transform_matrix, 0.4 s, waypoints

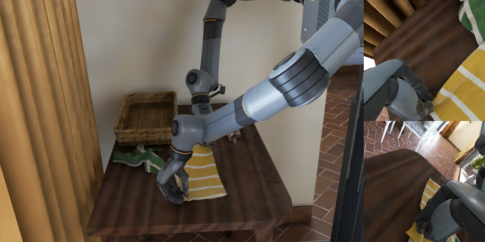R 432 -68 70, 0 1 -100, -11 99 1, 0, tips 16 35 123, 23 44 123, 6 47 125, -13 47 121. L 541 160 21, -37 0 -93, -93 1 37, 0, tips 16 -32 123, 23 -46 123, 6 -46 124, -13 -48 121. Base. Camera 538 1063 648, -1 -92 -40, -100 3 -4
right matrix: -0.994 -0.114 0.004 0.432 -0.114 0.993 0.008 -0.068 -0.005 0.007 -1.000 0.070; gripper: 0.000; thumb: 0.016 0.035 0.123; index: 0.023 0.044 0.123; middle: 0.006 0.047 0.125; ring: -0.013 0.047 0.121
left matrix: -0.007 -0.930 -0.367 0.541 -1.000 0.006 0.004 0.160 -0.002 0.367 -0.930 0.021; gripper: 0.000; thumb: 0.016 -0.032 0.123; index: 0.023 -0.046 0.123; middle: 0.006 -0.046 0.124; ring: -0.013 -0.048 0.121
base: 0.000 0.000 0.000

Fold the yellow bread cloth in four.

right matrix: -0.992 -0.129 0.002 0.451 -0.129 0.992 -0.001 -0.080 -0.002 -0.001 -1.000 0.087; thumb: 0.018 0.051 0.117; index: 0.022 0.036 0.119; middle: 0.006 0.041 0.122; ring: -0.013 0.048 0.121
left matrix: -0.007 -0.930 -0.366 0.541 -1.000 0.006 0.005 0.160 -0.002 0.366 -0.930 0.021; thumb: 0.019 -0.052 0.117; index: 0.022 -0.036 0.120; middle: 0.006 -0.042 0.121
